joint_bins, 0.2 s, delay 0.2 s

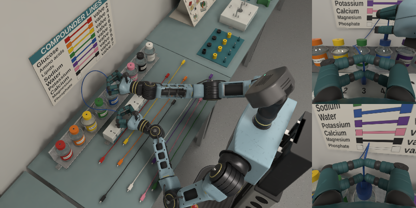R joints 55 -6 -44 56 -30 -29 151, 762 49 187, 97 25 -5, 25 -97 -2, 0, tips 19 -6 109, 19 7 109, -19 8 108, -19 -9 109. L joints 25 23 -43 101 -41 -47 160, 646 127 107, 100 0 -4, 0 -100 0, 0, tips 19 5 109, 19 -6 109, -19 -7 107, -19 8 107. Torso joints 661. Base. Camera 109 665 1281, 29 -48 -83, -85 -53 1

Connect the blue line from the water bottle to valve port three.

126 130 127 132 129 126 127 20 128 121 130 128 136 131 128 136 131 128 120 131 122 123 135 130 126 131 122 23 128 134 129 128 121 129 128 123 130 128 133 130 128 128 128 128
